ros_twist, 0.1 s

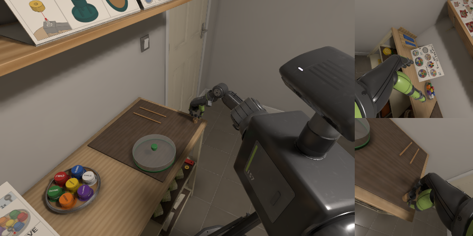R 77 -610 58, 0 0 -100, 77 -64 1, 15, tips 15 25 125, 15 68 126, 6 44 74, -10 40 66, -22 39 60. L 390 305 300, 45 -89 -9, -84 -45 30, 96, tips 15 12 123, 21 -106 124, 4 -106 125, -13 -107 122, -28 -104 102. Base. Camera 404 241 795, -19 -74 -64, -98 21 4

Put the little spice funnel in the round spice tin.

right_twist: {linear: {x: 0.000, y: 0.000, z: 0.000}, angular: {x: 0.00, y: 0.00, z: 0.00}}
right_gripper: {position: 0.000}
right_thumb: {thumb_x: 0.005, thumb_y: 0.039, thumb_z: -0.006}
right_index: {index_x: 0.007, index_y: -0.041, index_z: -0.009}
right_middle: {middle_x: 0.000, middle_y: 0.000, middle_z: -0.010}
right_ring: {ring_x: 0.000, ring_y: 0.000, ring_z: -0.010}
right_little: {little_x: 0.000, little_y: 0.000, little_z: -0.010}
left_twist: {linear: {x: 0.000, y: 0.000, z: 0.000}, angular: {x: 0.00, y: 0.00, z: 0.00}}
left_gripper: {position: 0.096}
left_thumb: {thumb_x: 0.000, thumb_y: 0.000, thumb_z: 0.000}
left_index: {index_x: 0.000, index_y: 0.000, index_z: 0.000}
left_middle: {middle_x: 0.000, middle_y: 0.000, middle_z: 0.000}
left_ring: {ring_x: 0.000, ring_y: 0.000, ring_z: 0.000}
left_little: {little_x: 0.000, little_y: 0.000, little_z: 0.000}
cmd_vel: {linear: {x: 0.000, y: 0.000}, angular: {z: 0.00}}
